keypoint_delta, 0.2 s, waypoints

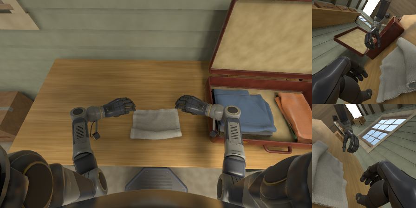R 128 668 357, -50 77 39, -79 -59 17, 28, tips 15 25 124, 21 68 125, 4 68 125, -12 69 122, -28 71 109. L -135 677 348, 51 78 38, -79 59 -15, 28, tips 15 -25 124, 21 -69 125, 4 -68 125, -13 -69 122, -27 -71 110. Base. Head 1 60. Camera 1560, 0 87 50, 100 0 0

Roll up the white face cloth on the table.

R483496505521507495528517505t500500500i500501500m500500500l500501500 L518495505474512494482513510t500500500i500500500m500499500r500499500l500499500 B500500500 E500499
